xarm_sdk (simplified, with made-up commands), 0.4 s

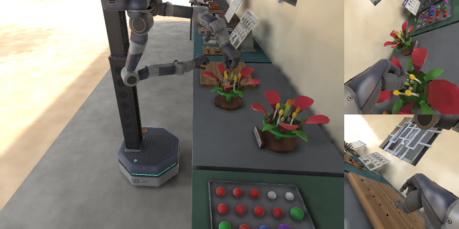R 423 76 936, 59 49 -64, 47 44 77, 15, tips 15 26 125, 15 68 125, 7 43 74, -10 40 66, -22 39 59. L 527 -237 1034, 5 -4 -100, -66 75 -6, 0, tips 35 -65 102, 21 -42 63, 5 -40 63, -10 -37 59, -22 -38 54. Base. Camera 318 -1313 1519, -7 81 -58, 100 8 -2
right.set_servo_cartesian([422.9, 76.3, 935.9, 129.8, 1.5, 131.1])
right.set_gripper_position(135)
right.move_thumb(14.8, 25.5, 124.6)
right.move_index(15.0, 68.2, 125.1)
right.move_middle(6.5, 43.2, 74.1)
right.move_ring(-10.1, 40.4, 66.1)
right.move_little(-21.6, 39.4, 59.3)
left.set_servo_cartesian([527.3, -237.4, 1033.9, -176.3, 0.5, -138.4])
left.set_gripper_position(0)
left.move_thumb(34.6, -65.1, 101.6)
left.move_index(20.6, -42.0, 63.4)
left.move_middle(5.2, -39.7, 62.9)
left.move_ring(-9.9, -37.2, 58.6)
left.move_little(-22.0, -37.8, 54.4)
base.move(0.0, 0.0, 0.0)

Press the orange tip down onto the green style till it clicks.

right.set_servo_cartesian([424.6, 75.5, 935.5, 129.9, 1.3, 131.1])
right.move_thumb(14.9, 25.5, 124.6)
right.move_index(14.8, 68.4, 125.1)
right.move_middle(6.4, 43.9, 73.4)
right.move_ring(-10.2, 40.5, 66.3)
right.move_little(-21.3, 39.4, 58.7)
left.set_servo_cartesian([523.7, -231.1, 1001.3, -179.9, -0.1, -138.2])
left.move_thumb(34.5, -65.1, 101.5)
left.move_index(20.7, -42.3, 63.3)
left.move_middle(4.7, -41.6, 65.7)
left.move_ring(-9.9, -37.3, 58.5)
left.move_little(-21.6, -37.9, 54.7)
